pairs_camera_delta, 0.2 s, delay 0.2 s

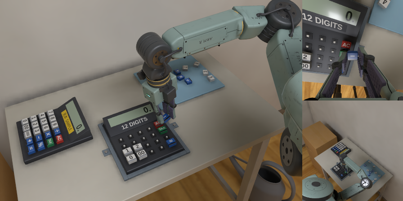R 41 43 869, 14 67 73, 73 -57 37, 24. Base. Camera 1510, -4 -74 -67

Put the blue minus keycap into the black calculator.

position x=-27 y=+52 z=-33 rotation rx=+1.1 ry=+11.9 rz=+9.4 grip=-6 | base forward=+0 left=+0 turn_left=+0.0
